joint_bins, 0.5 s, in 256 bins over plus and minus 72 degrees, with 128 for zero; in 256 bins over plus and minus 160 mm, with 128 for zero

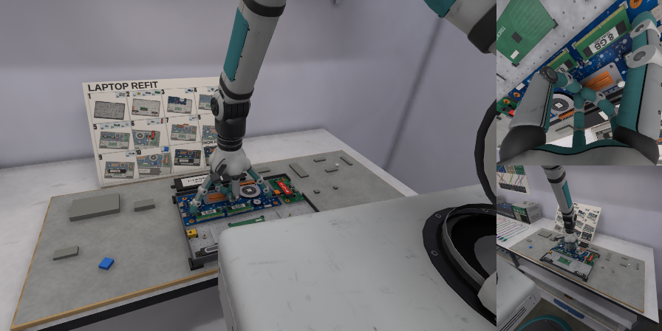R joints -11 52 101 0 28 7, 574 102 42, 0 0 -100, 100 8 0, 6, tips 0 -11 132, 102 -33 138, 7 8 133, -7 9 133, -101 -33 138. Torso joints 778. Base. Camera -2 248 501, 81 -27 -52, -29 -96 5

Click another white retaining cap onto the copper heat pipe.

128 130 127 128 127 128 0 128 128 128 128 128 128 128 128 128 128 128 128 128 128 128 128 128 128 128
